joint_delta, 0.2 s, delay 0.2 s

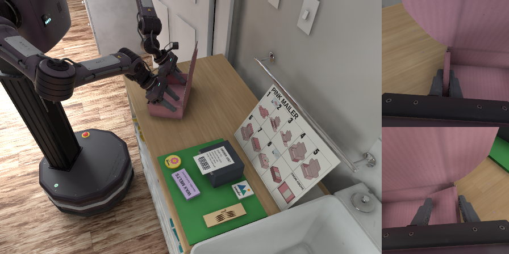R joints 78 28 -106 97 -41 -49 -37, 575 -46 67, 67 7 -74, 2 -100 -7, 50. L joints 78 40 -111 101 -36 -48 -45, 567 145 38, 65 3 -76, 2 -100 -1, 9. Torso joints 750. Base. Camera 810 -889 885, -13 66 -74, 98 20 0

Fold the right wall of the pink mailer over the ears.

R488465506469451476514499 L499498477502543481476498 B500500500
